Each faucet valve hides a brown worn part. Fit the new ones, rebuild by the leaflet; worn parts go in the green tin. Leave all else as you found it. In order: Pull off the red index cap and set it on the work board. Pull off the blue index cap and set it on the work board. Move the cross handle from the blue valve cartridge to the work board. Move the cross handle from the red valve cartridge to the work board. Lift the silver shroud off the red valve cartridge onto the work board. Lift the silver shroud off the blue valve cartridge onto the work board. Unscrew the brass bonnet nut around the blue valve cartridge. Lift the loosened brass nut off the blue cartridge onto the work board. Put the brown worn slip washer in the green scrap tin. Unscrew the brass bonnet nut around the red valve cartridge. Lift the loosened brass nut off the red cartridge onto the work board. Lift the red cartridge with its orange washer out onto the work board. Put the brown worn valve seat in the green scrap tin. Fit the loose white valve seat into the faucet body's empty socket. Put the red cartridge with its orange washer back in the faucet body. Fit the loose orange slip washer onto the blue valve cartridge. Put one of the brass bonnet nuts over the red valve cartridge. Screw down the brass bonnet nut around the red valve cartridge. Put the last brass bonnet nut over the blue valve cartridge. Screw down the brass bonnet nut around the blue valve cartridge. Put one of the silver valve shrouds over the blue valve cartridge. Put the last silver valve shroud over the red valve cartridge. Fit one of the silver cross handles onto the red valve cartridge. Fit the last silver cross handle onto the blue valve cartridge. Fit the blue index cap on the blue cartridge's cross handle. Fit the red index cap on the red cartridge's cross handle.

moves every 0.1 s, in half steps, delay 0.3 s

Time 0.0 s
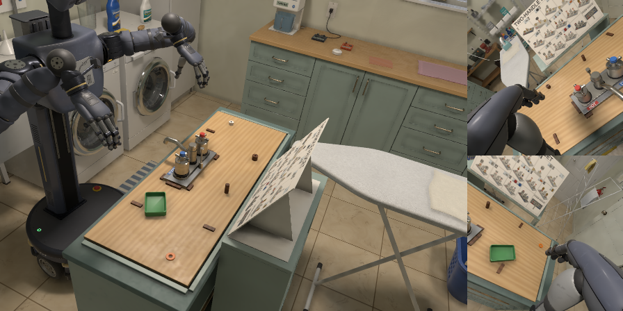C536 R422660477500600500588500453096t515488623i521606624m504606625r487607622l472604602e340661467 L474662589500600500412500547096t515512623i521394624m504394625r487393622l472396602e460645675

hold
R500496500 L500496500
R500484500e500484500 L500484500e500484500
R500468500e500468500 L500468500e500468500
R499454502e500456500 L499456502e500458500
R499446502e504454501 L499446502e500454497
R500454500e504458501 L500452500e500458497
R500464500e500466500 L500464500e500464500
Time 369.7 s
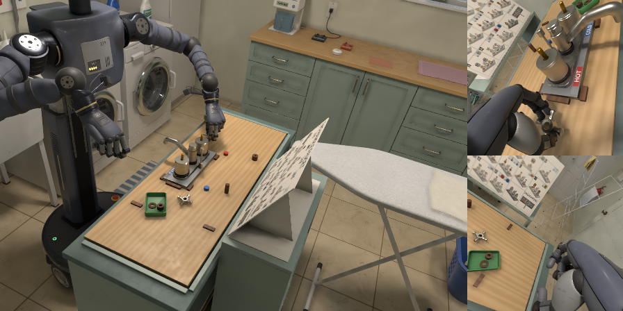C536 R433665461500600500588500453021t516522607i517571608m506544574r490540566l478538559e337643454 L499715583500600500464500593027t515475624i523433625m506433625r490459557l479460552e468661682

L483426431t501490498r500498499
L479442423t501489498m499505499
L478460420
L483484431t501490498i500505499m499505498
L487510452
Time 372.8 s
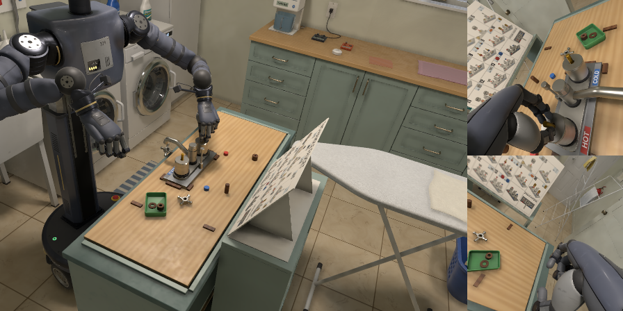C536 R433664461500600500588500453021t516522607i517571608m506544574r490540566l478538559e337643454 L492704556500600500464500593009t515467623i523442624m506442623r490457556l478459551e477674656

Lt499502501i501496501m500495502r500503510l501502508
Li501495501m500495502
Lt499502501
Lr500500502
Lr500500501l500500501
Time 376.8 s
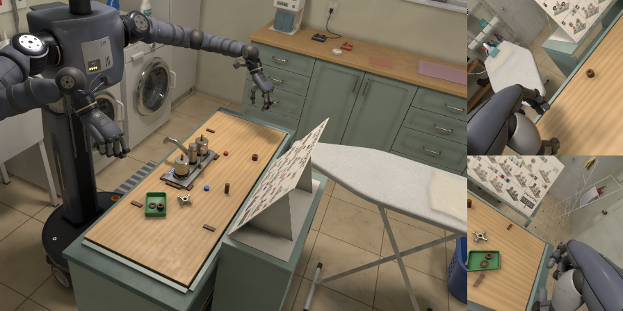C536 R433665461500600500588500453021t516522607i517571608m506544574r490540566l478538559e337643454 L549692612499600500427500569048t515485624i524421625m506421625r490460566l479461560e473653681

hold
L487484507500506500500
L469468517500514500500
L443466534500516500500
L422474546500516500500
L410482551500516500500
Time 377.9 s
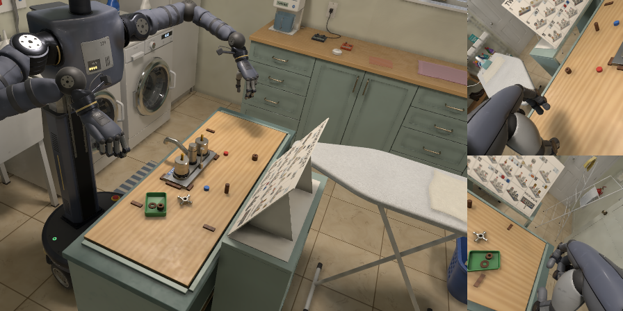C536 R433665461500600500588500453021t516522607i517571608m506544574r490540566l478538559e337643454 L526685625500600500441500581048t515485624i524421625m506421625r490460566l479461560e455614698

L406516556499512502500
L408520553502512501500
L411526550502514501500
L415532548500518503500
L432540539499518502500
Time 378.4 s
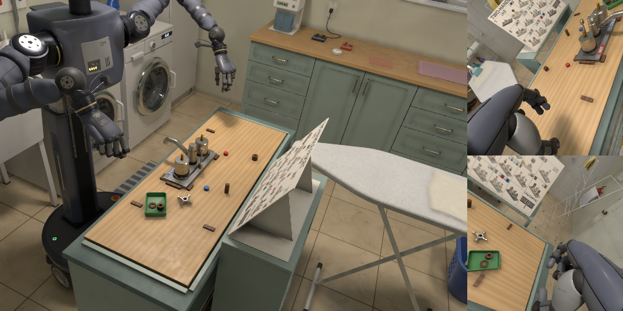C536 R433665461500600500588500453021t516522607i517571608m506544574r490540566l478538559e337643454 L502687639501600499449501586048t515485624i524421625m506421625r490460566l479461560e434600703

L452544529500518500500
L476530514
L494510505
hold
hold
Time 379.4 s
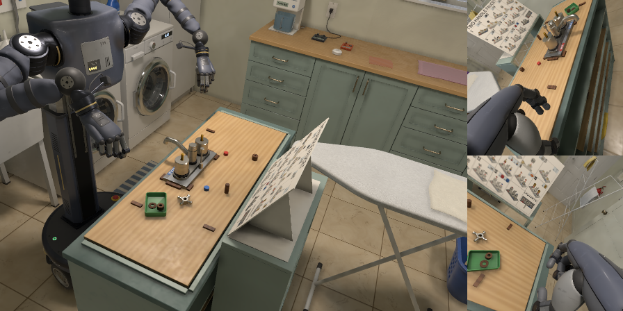C536 R433665461500600500588500453021t516522607i517571608m506544574r490540566l478538559e337643454 L486695650500600500457500590048t515485624i524421625m506421625r490460566l479461560e421602706

L590480544500476500500
L591484545498478499500
L591486545498478499500
L591490545500478500500
L591492545501480498500e553518490
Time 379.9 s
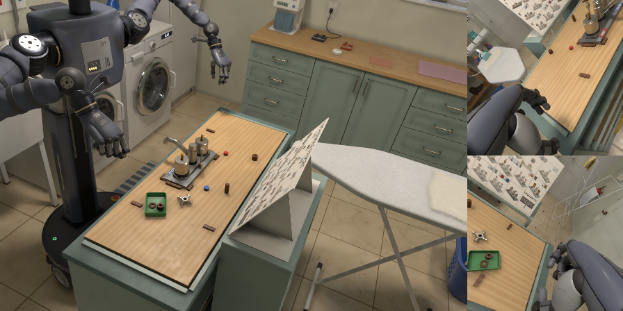C536 R433665461500600500588500453021t516522607i517571608m506544574r490540566l478538559e337643454 L506687661500600500436500577048t515485624i524421625m506421625r490460566l479461560e429602705

L593494544501480498500
L591496545501480498500
L591498545501478498500
L593500547501478498500
L593504547501478498500
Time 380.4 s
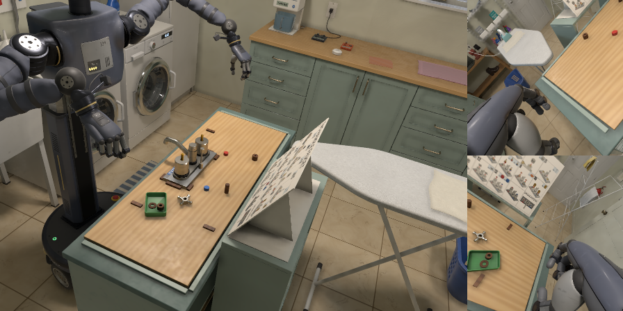C536 R433665461500600500588500453021t516522607i517571608m506544574r490540566l478538559e337643454 L528685671500600499423500564048t515485624i524421625m506421625r490460566l479461560e440607703

L593506544501478498500
L593512544501474498500
L585520543503470500500
L567530534503466500500
L546532523501468498500
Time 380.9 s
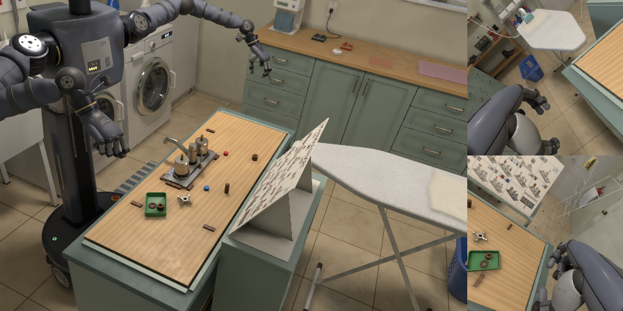C536 R433665461500600500588500453021t516522607i517571608m506544574r490540566l478538559e337643454 L556686685500600499411500546048t515485624i524421625m506421625r490460566l479461560e459627697

L524518511502480497500
L508504503
hold
hold
L501500498500500500500 B499500500
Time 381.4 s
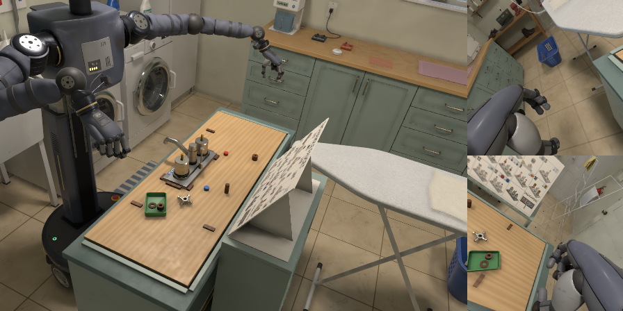C536 R433665461500600500588500453021t516522607i517571608m506544574r490540566l478538559e337643454 L569692691500600499403500523048t515485624i524421625m506421625r490460566l479461560e467638690

B491500500
B477500500
B461500504
B451499509
B446499509
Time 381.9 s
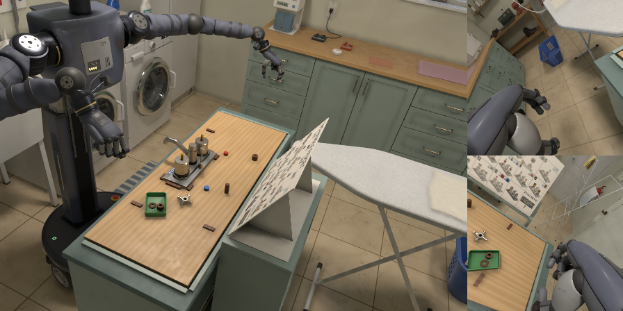C536 R432665461500600500588500452021t516522607i517571608m506544574r490540566l478538559e335643455 L569693691500600500403500524048t515485624i524421625m506421625r490460566l479461560e467638690

B448499507
B457499506
B471499505
B487499504
hold
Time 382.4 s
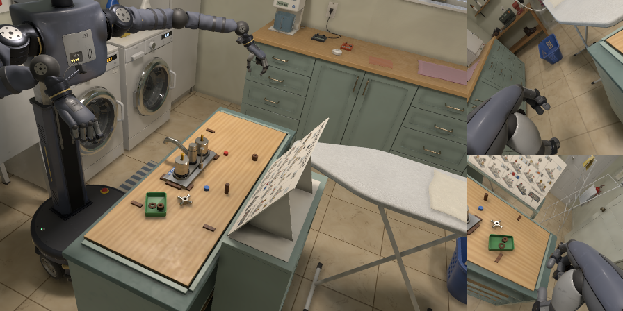C536 R408664477501600500588499452021t516522607i517571608m506544574r490540566l478538559e311643471 L545692706501600500403501524048t515485624i524421625m506421625r490460566l479461560e443638707

B500499499
B498499497
B497499497
B496499498
B495499499
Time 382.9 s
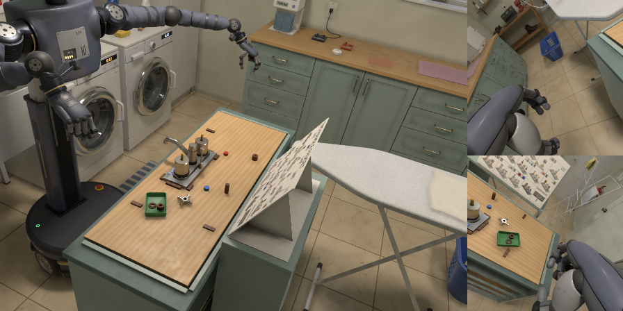C536 R406665479500600500588500453021t516522607i517571608m506544574r490540566l478538559e310643473 L541692711500600500403500523048t515485624i524421625m506421625r490460566l479461560e439638710

B494499499
B493499499
B492499500
B492499500
B491499500
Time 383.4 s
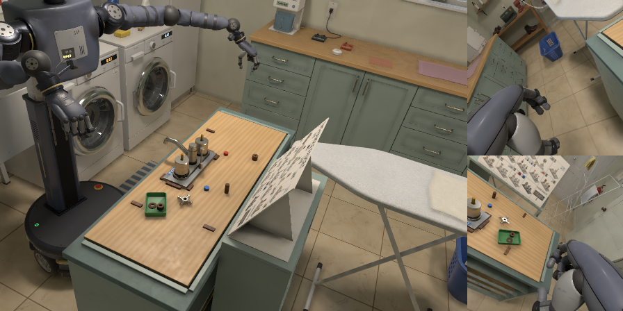C536 R403665481500600500588500453021t516522607i517571608m506544574r490540566l478538559e306643475 L539692712500600500403500523048t515485624i524421625m506421625r490460566l479461560e437638711

B491499499
B490499499
B490499499
B489499500
B489499499
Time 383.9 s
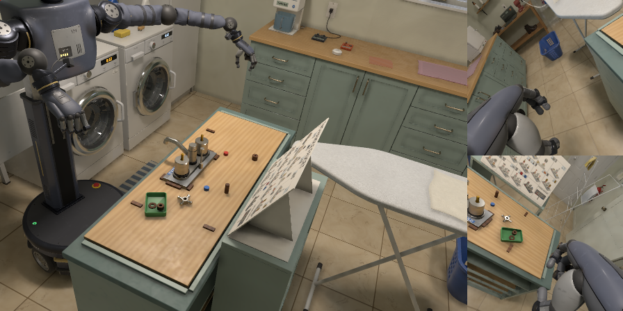C536 R399665483500600500588500453021t516522607i517571608m506544574r490540566l478538559e303643477 L534692714500600500403500523048t515485624i524421625m506421625r490460566l479461560e432638713

B489499499
B489499499
L500500500 B489499499
B489499499
B489499499
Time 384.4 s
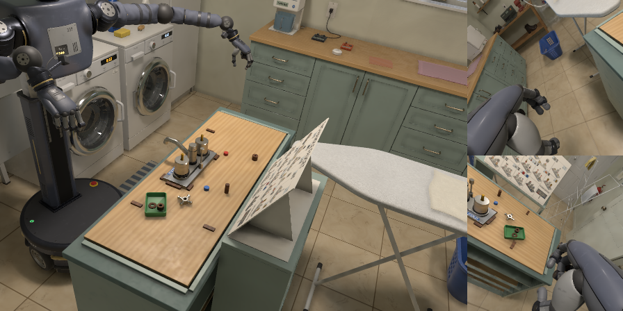C536 R394665487500600500588500453021t516522607i517571608m506544574r490540566l478538559e298643480 L529692718500600500403500523048t515485624i524421625m506421625r490460566l479461560e427638717

B490499499
B490499499
B490499500
B491499500
B492499499
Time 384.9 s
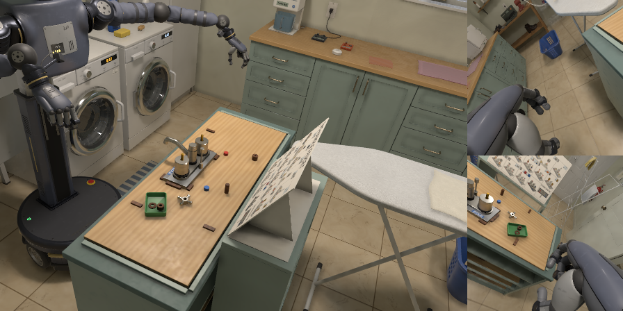C536 R389664490500600500588500453021t516522607i517571608m506544574r490540566l478538559e293643483 L525692721500600500403501523048t515485624i524421625m506421625r490460566l479461560e423638720

B492499499
B492499500
B493499500
B494499500
B495499500
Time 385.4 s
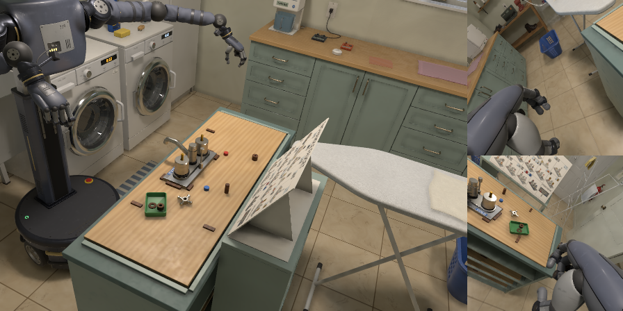C536 R386665492500600500588500453021t516522607i517571608m506544574r490540566l478538559e289643486 L521692723500600500403500523048t515485624i524421625m506421625r490460566l479461560e419638722

B496499500
B497499500
hold
hold
hold
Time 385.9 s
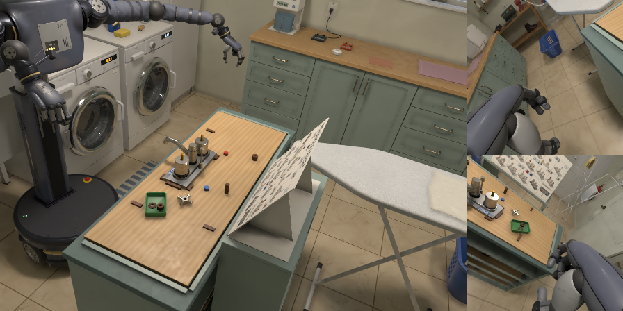C536 R383665493500600500588500453021t516522607i517571608m506544574r490540566l478538559e287643487 L519692724500600500403500523048t515485624i524421625m506421625r490460566l479461560e417638723

hold
B500500500
hold
hold
hold
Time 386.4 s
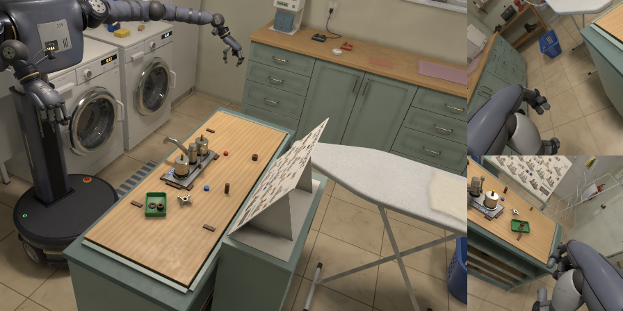C536 R383665493500600500588500453021t516522607i517571608m506544574r490540566l478538559e287643487 L519692724500600500403500523048t515485624i524421625m506421625r490460566l479461560e417638723

hold
hold
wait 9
L487500480500502500500
L473500456500506500500
L457498434500510500500
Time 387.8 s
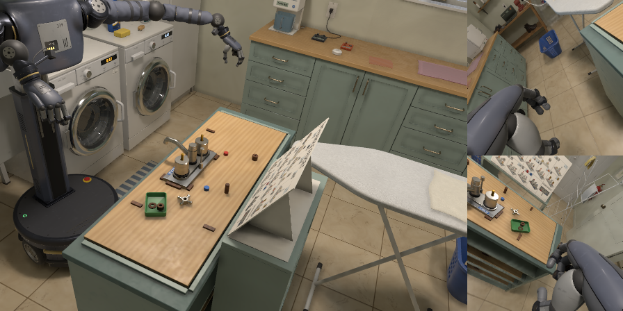C536 R383665493500600500588500452021t516522607i517571608m506544574r490540566l478538559e286643487 L519692724500600500403500523048t515485624i524421625m506421625r490460566l479461560e417638723

L446498420500512500500
L440502411500512500500
L441504409499512502500
L443506410499512502500
L445506412499512502500
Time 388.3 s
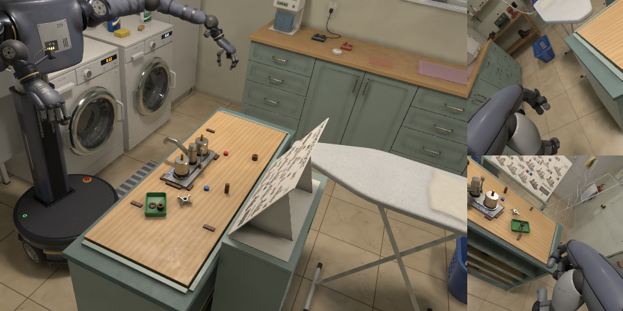C536 R383665494500600500588500452021t516522607i517571608m506544574r490540566l478538559e287643487 L508692707501600501405501532048t515485624i524421625m506421625r490460566l479461560e409626730

L445506412497512500500
L445506412498512499500
L443506410500512500500
L443508410499512502500
L443510410499512502500
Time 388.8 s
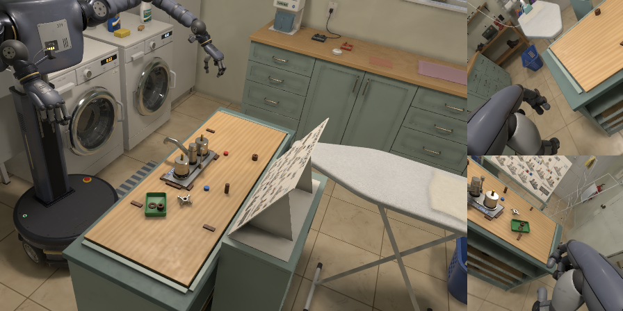C536 R383665494500600500588500452021t516522607i517571608m506544574r490540566l478538559e286643487 L494694685500600500409501541048t515485624i524421625m506421625r490460566l479461560e406620731

L445510412500512500500
L445510412500512500500
L443512413499512502500
L442514412499514502500
L445514412500514500500
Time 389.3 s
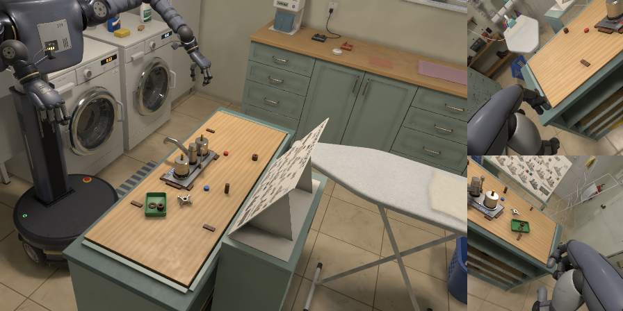C536 R383665494500600500588500452021t516522607i517571608m506544574r490540566l478538559e287643487 L479696661501600500414500550048t515485624i524421625m506421625r490460566l479461560e407621731

L445514412500512500500
L445516412500512500500
L445518412500512500500
L443518413500512500500e531576456
L442518412500512500500e532576446
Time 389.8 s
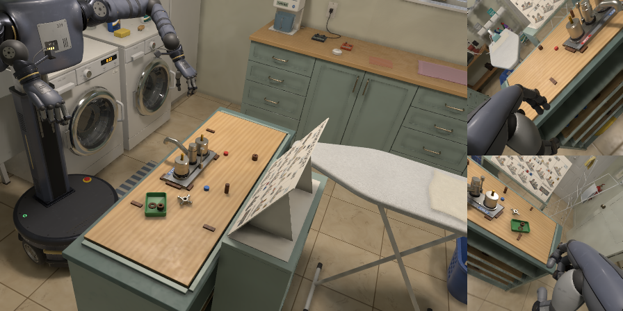C536 R383665494500600500588500452021t516522607i517571608m506544574r490540566l478538559e286643487 L462700636500600500421500561048t515485624i524421625m506421625r490460566l479461560e415639725

L445518412500512500500e531576438
L443520413499512502500
L443520413500512500500
L443522413500512500500
L443522413500512500500
